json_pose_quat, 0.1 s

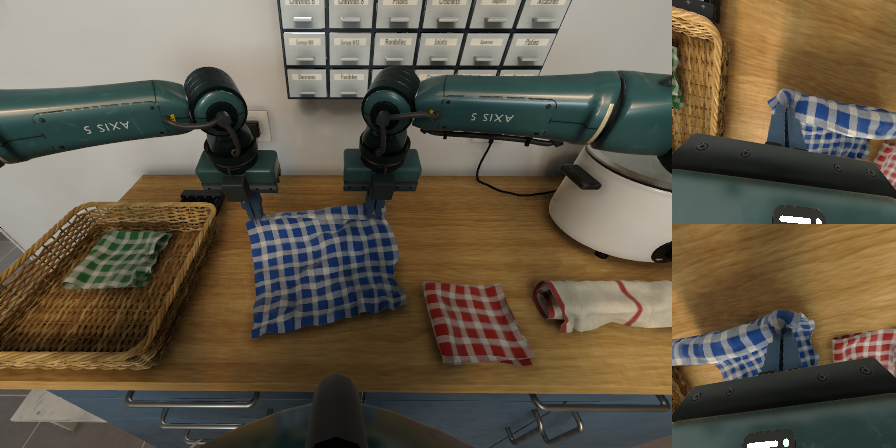R 509 -66 1035, 21 0 -98, 0 -100 0, 2. L 506 145 1034, 21 1 -98, 0 -100 0, 2. Base. Head 0 42. Camera 113 0 1358, 74 0 -67, 0 -100 0
{"right": {"position": [0.509, -0.066, 1.035], "rotation": [0.001, -0.994, 0.001, -0.105], "gripper": 0.002}, "left": {"position": [0.506, 0.145, 1.034], "rotation": [0.002, -0.995, -0.001, -0.105], "gripper": 0.002}, "base": [0.000, 0.000, 0.000], "head": [0.001, 0.733]}

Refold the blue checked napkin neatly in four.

{"right": {"position": [0.505, -0.068, 1.032], "rotation": [-0.002, -0.995, -0.016, -0.094], "gripper": 0.000}, "left": {"position": [0.491, 0.141, 1.031], "rotation": [0.002, -0.996, -0.022, -0.091], "gripper": 0.000}}
